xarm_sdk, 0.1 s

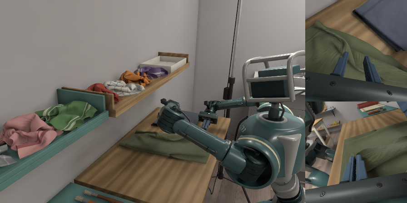R 401 -248 876, -17 94 -31, 98 18 0, 4. L 571 -94 906, 44 -46 -77, -72 -69 1, 36. Base. Camera -86 1028 1509, 52 -78 -33, -83 -56 1
right.set_servo_cartesian([400.7, -248.2, 875.9, 179.4, -72.1, 101.0])
right.set_gripper_position(33)
left.set_servo_cartesian([571.0, -94.0, 906.1, 179.5, -39.4, -45.9])
left.set_gripper_position(279)
base.move(0.0, 0.0, 0.0)

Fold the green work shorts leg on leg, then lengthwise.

right.set_servo_cartesian([400.7, -248.3, 875.9, 179.2, -72.2, 101.2])
right.set_gripper_position(20)
left.set_servo_cartesian([571.2, -96.7, 898.1, 179.3, -38.2, -38.1])
base.move(-0.1, 0.1, 0.0)
